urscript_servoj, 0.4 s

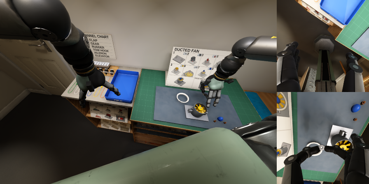R joints 4 111 -19 115 -68 13 -57, 359 -530 973, -1 0 -100, -99 17 1, 11, tips 0 -18 129, 23 81 144, 0 11 131, -23 85 143. L joints 132 24 -105 122 -71 33 -82, 406 68 1120, 0 0 -100, 0 -100 0, 126, tips 0 76 145, 23 -74 147, 0 -74 147, -23 -74 147. Torso joints 750. Base. Camera 126 -23 1469, 59 -17 -79, -28 -96 0
servoj([0.0674, 1.9377, -0.3391, 2.0039, -1.1845, 0.2249, -1.0016]) # right
rq_move(232) # right
set_thumb([0.000, -0.018, 0.129]) # right
set_index([0.023, 0.081, 0.144]) # right
set_middle([0.000, 0.011, 0.131]) # right
set_ring([-0.023, 0.085, 0.143]) # right
servoj([2.2963, 0.4177, -1.8406, 2.1217, -1.2469, 0.5818, -1.4313]) # left
rq_move(0) # left
set_thumb([0.000, 0.076, 0.145]) # left
set_index([0.023, -0.074, 0.147]) # left
set_middle([0.000, -0.074, 0.147]) # left
set_ring([-0.023, -0.074, 0.147]) # left
set_torso([0.750])
set_base([0.000, 0.000, 0.0000])

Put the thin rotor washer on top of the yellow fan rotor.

servoj([0.3251, 2.0101, -0.6209, 2.2609, -1.1078, 0.1717, -0.4631]) # right
rq_move(255) # right
set_thumb([0.000, -0.012, 0.127]) # right
set_index([0.023, 0.077, 0.145]) # right
set_middle([0.000, 0.002, 0.126]) # right
set_ring([-0.023, 0.089, 0.140]) # right
servoj([2.2963, 0.4157, -1.8411, 2.1191, -1.2471, 0.5817, -1.4327]) # left
set_base([0.000, 0.000, 0.0002])
